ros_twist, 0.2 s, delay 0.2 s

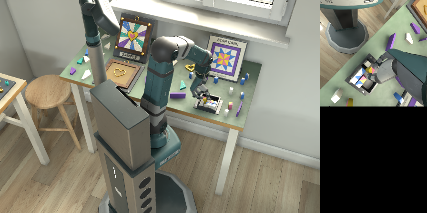R 404 24 828, 29 -53 -80, -39 70 -60, 0, tips 15 35 124, 18 61 109, 5 40 64. Base. Camera -520 -737 2108, 42 51 -75, 76 -64 0

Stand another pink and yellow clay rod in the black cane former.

twist: {linear: {x: 0.001, y: 0.001, z: -0.020}, angular: {x: 0.00, y: 0.01, z: 0.00}}
gripper: {position: 0.000}
thumb: {thumb_x: 0.000, thumb_y: 0.000, thumb_z: 0.000}
index: {index_x: 0.000, index_y: 0.000, index_z: 0.000}
middle: {middle_x: 0.000, middle_y: 0.000, middle_z: 0.000}
cmd_vel: {linear: {x: 0.000, y: 0.000}, angular: {z: 0.00}}
